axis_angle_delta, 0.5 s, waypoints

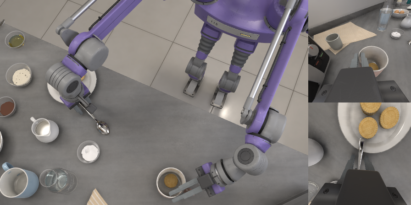R 643 -343 16, 0 -1 -100, -93 38 0, 30. L 776 54 88, 66 -56 -51, -64 -76 1, 9. Camera 818 24 951, -30 -16 -94, -43 90 -2

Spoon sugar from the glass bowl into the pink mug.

right position: 0.0 0.0 -0.2; rotation: 0.90 0.44 0.01 0.5; gripper: 0.0
left position: 0.0 0.0 0.0; rotation: -0.34 -0.94 -0.02 0.2; gripper: 0.0
